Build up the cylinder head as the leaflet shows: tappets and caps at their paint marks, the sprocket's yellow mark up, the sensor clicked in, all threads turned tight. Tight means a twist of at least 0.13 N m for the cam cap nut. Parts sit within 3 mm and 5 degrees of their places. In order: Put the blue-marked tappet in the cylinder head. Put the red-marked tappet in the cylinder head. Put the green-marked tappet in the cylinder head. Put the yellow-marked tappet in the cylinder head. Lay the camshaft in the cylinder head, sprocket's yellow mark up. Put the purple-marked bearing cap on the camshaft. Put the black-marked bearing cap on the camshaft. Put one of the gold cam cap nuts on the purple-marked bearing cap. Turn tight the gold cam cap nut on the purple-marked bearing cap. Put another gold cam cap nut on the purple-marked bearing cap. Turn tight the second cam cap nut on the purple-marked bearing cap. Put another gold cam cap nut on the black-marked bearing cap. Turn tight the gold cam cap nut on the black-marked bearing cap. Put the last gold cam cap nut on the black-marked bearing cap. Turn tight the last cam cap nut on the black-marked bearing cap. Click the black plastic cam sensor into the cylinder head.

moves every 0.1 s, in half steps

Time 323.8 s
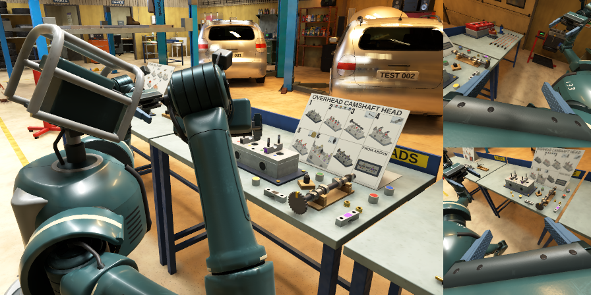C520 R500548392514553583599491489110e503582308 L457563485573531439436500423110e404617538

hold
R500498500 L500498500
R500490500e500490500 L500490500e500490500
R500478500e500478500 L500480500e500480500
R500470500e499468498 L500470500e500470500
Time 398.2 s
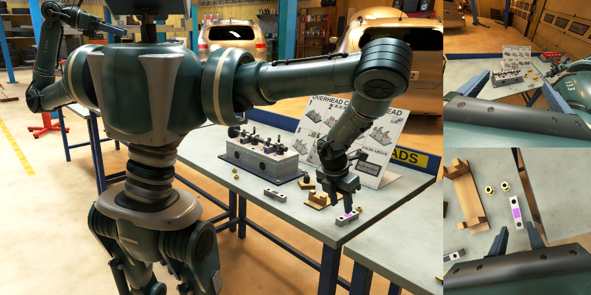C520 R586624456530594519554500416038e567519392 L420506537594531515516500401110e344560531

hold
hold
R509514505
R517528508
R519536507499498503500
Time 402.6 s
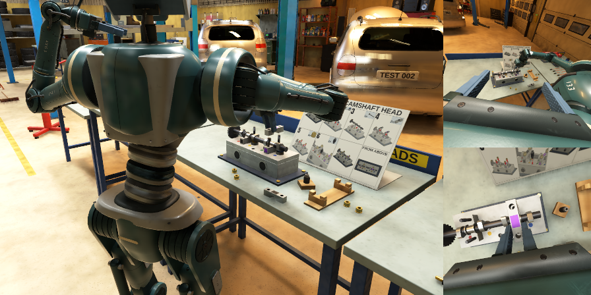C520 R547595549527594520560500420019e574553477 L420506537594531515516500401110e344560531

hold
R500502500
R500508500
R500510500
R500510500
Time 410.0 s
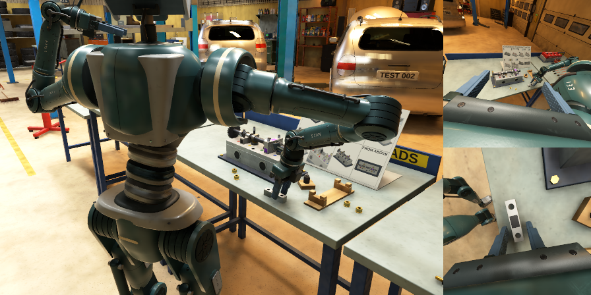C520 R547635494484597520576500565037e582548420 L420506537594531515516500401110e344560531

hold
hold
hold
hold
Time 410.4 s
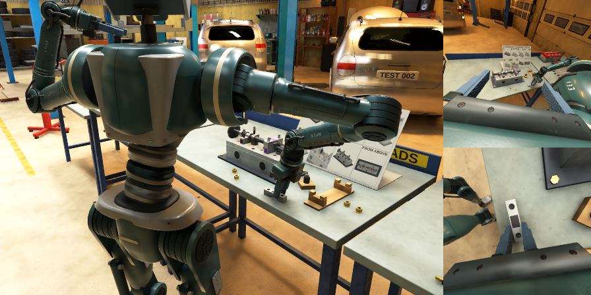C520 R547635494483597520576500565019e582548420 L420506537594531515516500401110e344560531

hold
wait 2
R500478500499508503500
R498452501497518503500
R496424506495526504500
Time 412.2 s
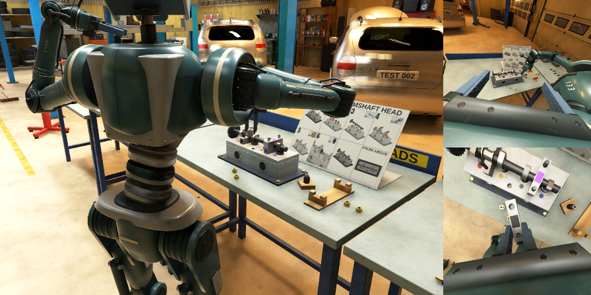C520 R525589536504598518596501471019e577549472 L420506537594531515516500401110e344560531

R487488602502540495500e451488590
R495494605504540494500e450484579
R502498607506540493500
R508502606506542495500
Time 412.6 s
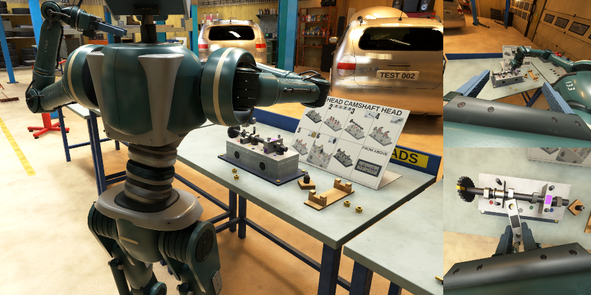C520 R524588559514598516582498443019e566547491 L420506537594531515516500401110e344560531

R510504605506540495500
R510510594506536495500
R509516577507532497500
R507526545508524499500
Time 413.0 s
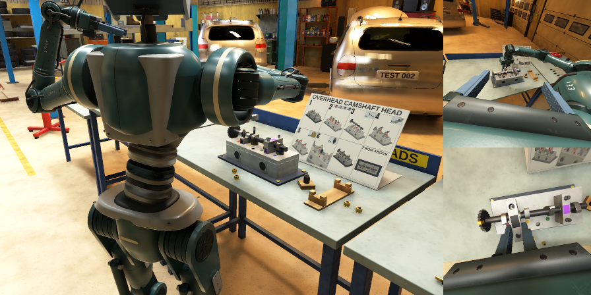C520 R525590577520597515564498423019e553545503 L420506537594531515516500401110e344560531

R505530515506514499500
R503520503503506501500
hold
R500500500
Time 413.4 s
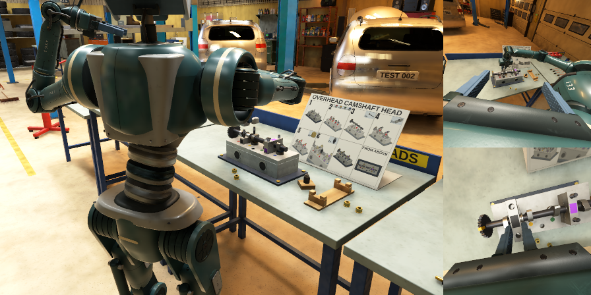C520 R525594578521597516561500420019e551547504 L420506537594531515516500401110e344560531

hold
R502502499
R499506498
R499510498
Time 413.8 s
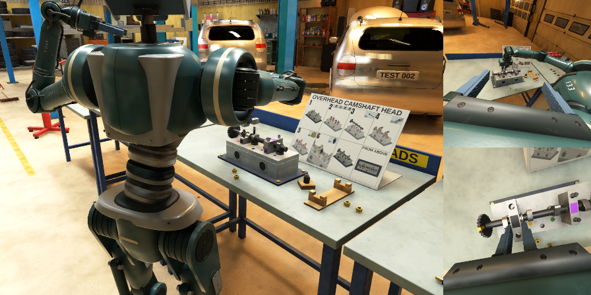C520 R525595577521597516561500421019e551547503 L420506537594531515516500401110e344560531

R498510496
R498510496
R498510496
R499512498
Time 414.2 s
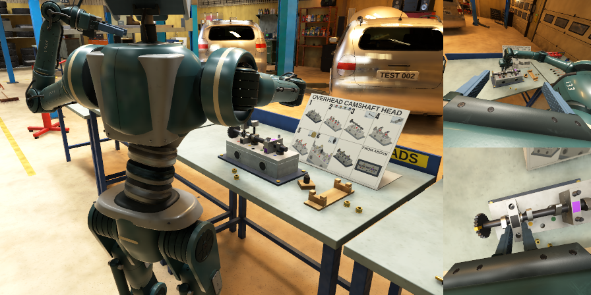C520 R525597577521597516561500421019e552549503 L420506537594531515516500401110e344560531

R497512499501502502500
R497510499
R499510498500500500500
R500510500
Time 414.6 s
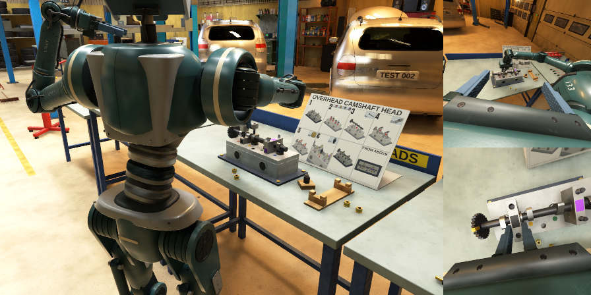C520 R525599577520597516560501420019e552550503 L420506537594531515516500401110e344560531

R500512500
R500512500
R500512500
R500510500
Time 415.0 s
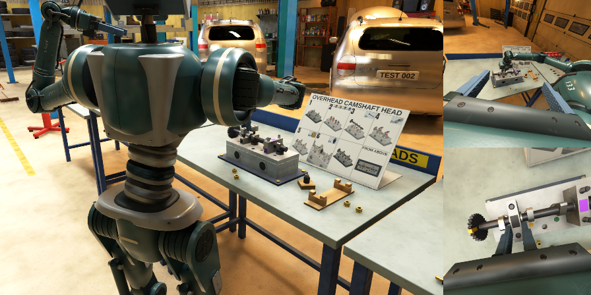C520 R525602577520597516560500420019e551551502 L420506537594531515516500401110e344560531

R500510500
R500510500
R500510500
R500510500
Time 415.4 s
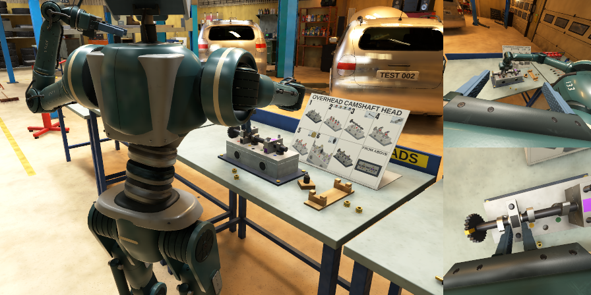C520 R525604577520597516560500420019e551552502 L420506537594531515516500401110e344560531

R500512500
R500512500
R500510500
R500506500
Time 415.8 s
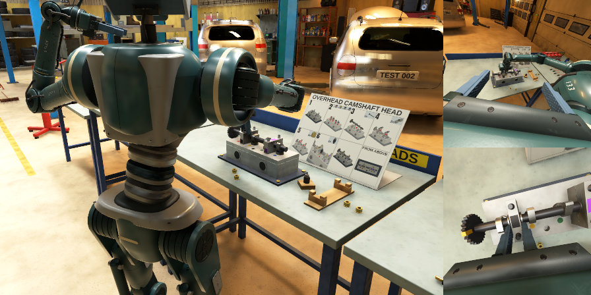C520 R525606577521597516560500420019e551553502 L420506537594531515516500401110e344560531

hold
hold
R500500500
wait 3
R500500500500500500510
R500500500500500500506
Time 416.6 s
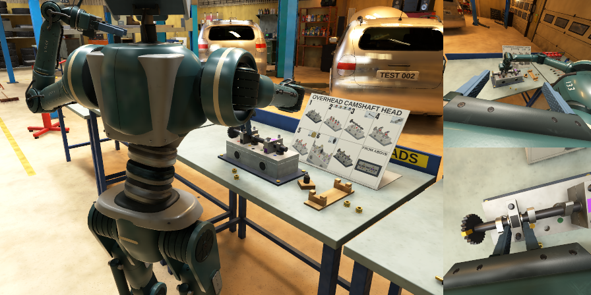C520 R525606577520597516560500420029e551553502 L420506537594531515516500401110e344560531

R500498500500498500500
R502480499497486497500
R503458497494472496509
R518442477491464495500
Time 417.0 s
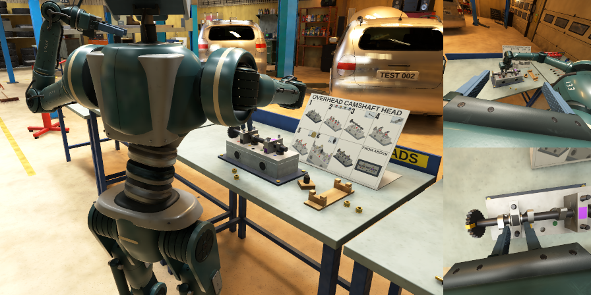C520 R525602576520597516568498427029e552551502 L420506537594531515516500401110e344560531

R535440451490464498500
R552460430488464499500
R562484419488464499500
R564498414489464500500
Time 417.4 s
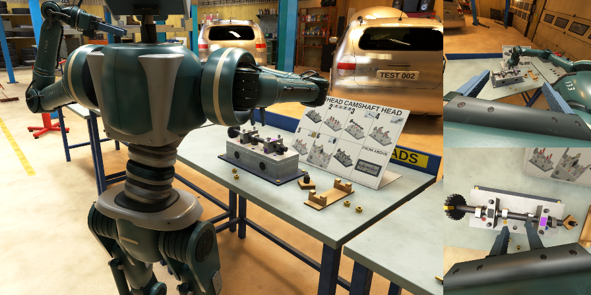C520 R537593561518597514587491452034e565546491 L420506537594531515516500401110e344560531

R565502411489462500500
R565504411489462500500
R566506413489464500500
R566510413489464500500
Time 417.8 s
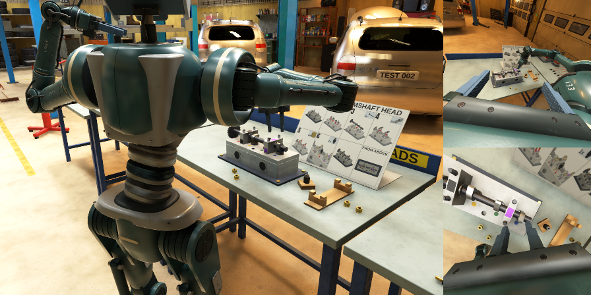C520 R550594544514598512596489476034e578546472 L420506537594531515516500401110e344560531

R566512413489464500500
R565516416490462502500
R563520417490462502500
R563524417492464501500
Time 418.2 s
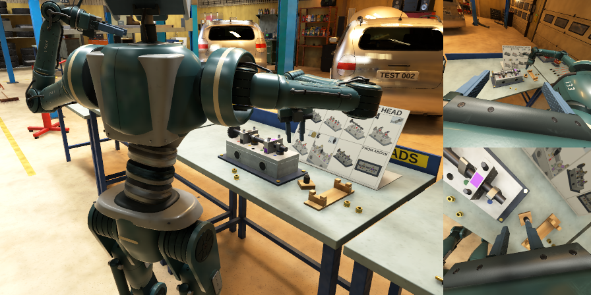C520 R566598523510599508599489508034e585544450 L420506537594531515516500401110e344560531

R563528417493464503500
R562532417493462503500
R562536419493462503500
R561540420495462502500
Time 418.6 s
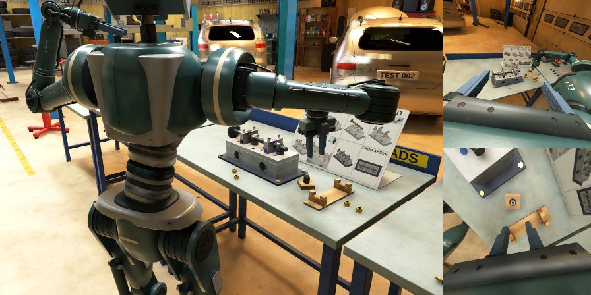C520 R578604508507600506594492532034e585542430 L420506537594531515516500401110e344560531

R561542422495462502500
R561542422495462502500
R561544422495462502500
R561546422495462504500
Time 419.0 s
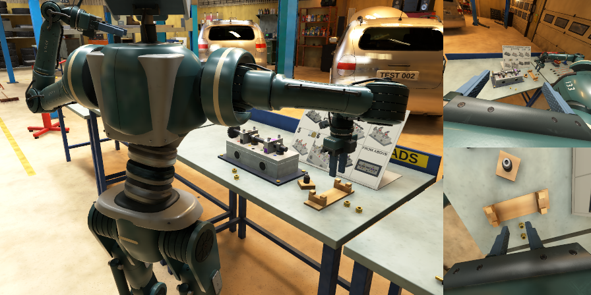C520 R593615488503600502580496560034e582539416 L420506537594531515516500401110e344560531

R558544424495462504500
R556542429497464503500
R549540438497470503500
R530536460498478501500
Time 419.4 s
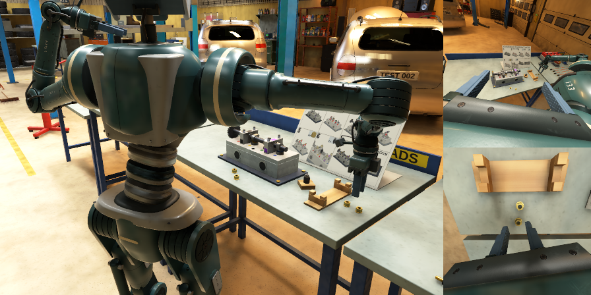C520 R604623475500600500564500577034e580537410 L420506537594531515516500401110e344560531

R512532483498484501500
R503520497500490500500
hold
R500500500499500498500
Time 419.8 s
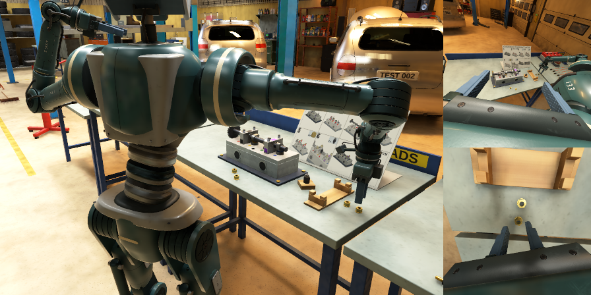C520 R605627473499600500558500581034e580537410 L420506537594531515516500401110e344560531

hold
R498500501
R498502501
R501512502
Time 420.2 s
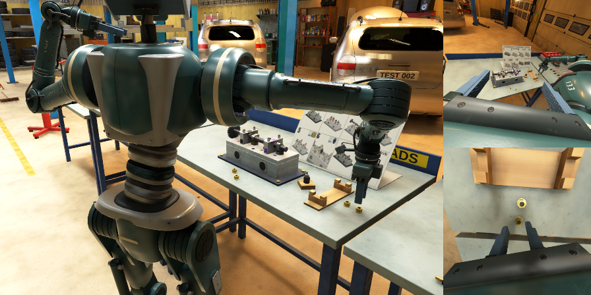C520 R605628473500600500558500581034e580537411 L420506537594531515516500401110e344560531

R503524503
R503532503
R501532502
R501528502
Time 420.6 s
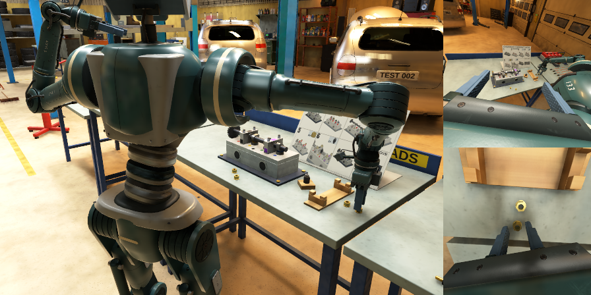C520 R606634473500600500558500581034e581540413 L420506537594531515516500401110e344560531

R500522500
R500512500
hold
hold
R500500500500500500473
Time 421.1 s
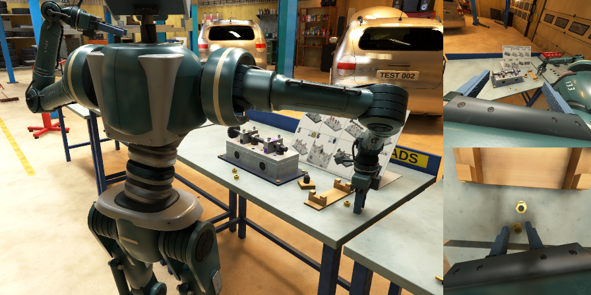C520 R606636473500600500558500581034e581541414 L420506537594531515516500401110e344560531

hold
hold
hold
hold
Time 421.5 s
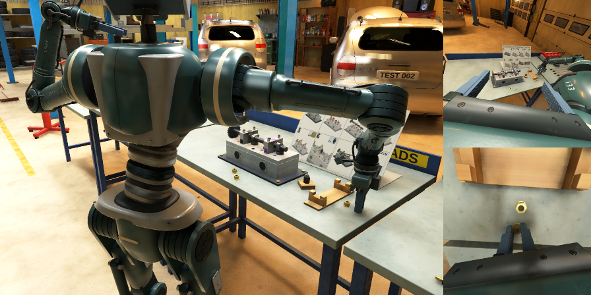C520 R606636473500600500558500581016e581541414 L420506537594531515516500401110e344560531

hold
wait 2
R497478503500484500500
R492456510500468500500
R472450535500462500500
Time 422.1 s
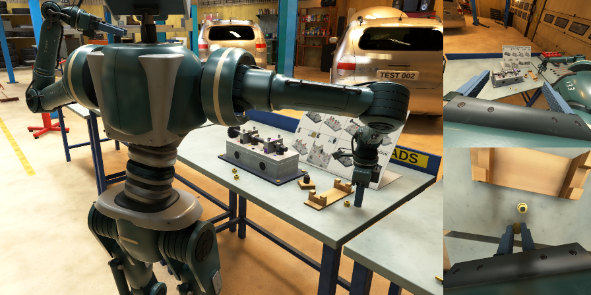C520 R604630475500600500545500589016e581539413 L420506537594531515516500401110e344560531

R449456558500462500500
R438460572500462500500
R437462574500462500500e513508538
R437462574501462502500
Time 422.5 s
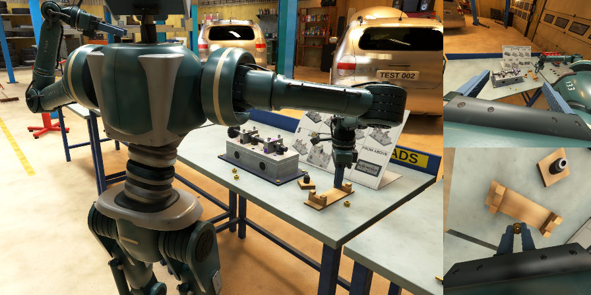C520 R591621490500600500518500598016e583541419 L420506537594531515516500401110e344560531

R438462576501462502500
R435466575500464500500
R435464575500464500500
R435464575500462500500
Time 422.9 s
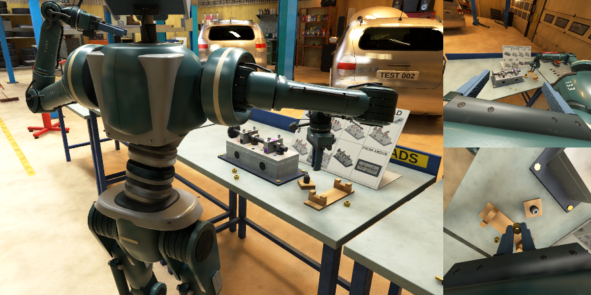C520 R577614507500600500490500599016e585544431 L420506537594531515516500401110e345560531

R438464576500462500500
R438464576500462500500
R437464574500464500500e496498583
R437464574502464499500
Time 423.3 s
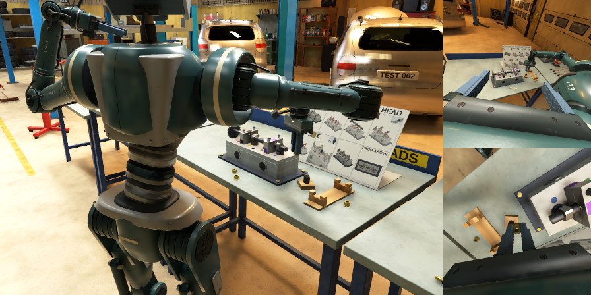C520 R563606524500600500463500593016e585545449 L420506537594531515516500401110e344560531

R438462576500462500500
R438464576501462502500
R439464574501464502500
R443468568502468499500
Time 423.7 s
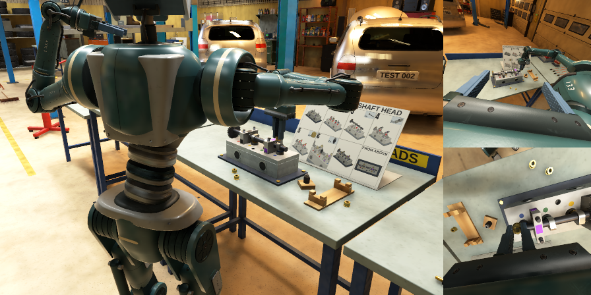C520 R549598540499600500438500579016e580544468 L420506537594531515516500401110e344560531

R452474559502472499500
R469492538500478500500
R485508520500484500500
R494510507
